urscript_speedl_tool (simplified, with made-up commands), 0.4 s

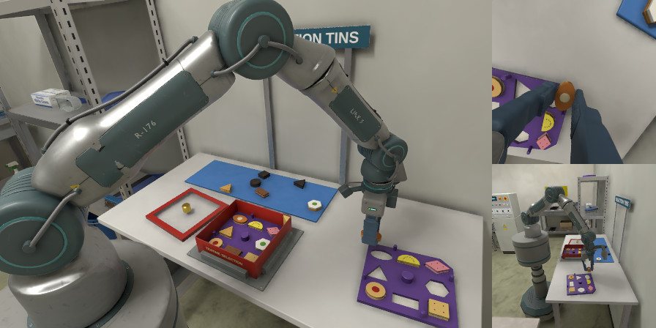R 265 556 601, 4 100 9, 47 -9 88, 30. Base. Camera 611, -5 48 88, 99 11 0

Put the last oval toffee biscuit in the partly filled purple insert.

speedl(in_tool([-0.065, -0.035, 0.012, 0.00, 0.01, -0.03]), a=5)
rq_move(182)
set_base([0.000, 0.000, 0.000])
